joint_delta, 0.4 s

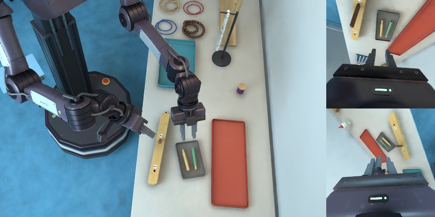R joints 35 13 -14 87 -81 -53 -3, 611 -71 284, 45 40 -80, -84 -12 -53, 32. L joints 30 -10 -4 66 -11 -71 -10, 681 64 179, 41 -22 -88, 47 88 0, 28. Torso joints 882. Camera 949 -371 1334, -31 34 -89, 66 75 5

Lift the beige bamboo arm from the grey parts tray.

R508498503502483498515500 L503498502506501491499500 T455
